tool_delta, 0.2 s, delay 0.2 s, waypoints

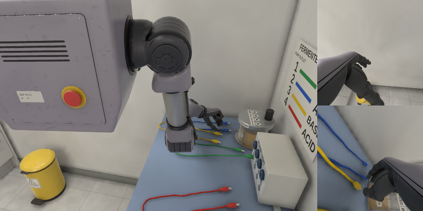R 285 658 894, 54 81 -23, 57 -15 81, 25, tips 15 27 124, 22 67 125, 5 67 125, -11 40 66, -27 38 60. L -392 425 1028, 4 100 7, 29 5 -95, 96, tips 15 12 123, 26 -105 124, 5 -106 125, -16 -106 122, -40 -102 103. Base. Camera 713, -2 50 86, 100 4 0

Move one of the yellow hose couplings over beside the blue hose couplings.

R501500502500500500501t500500500i501501500m500500500r500500499l500500499 L500500500 B500500500
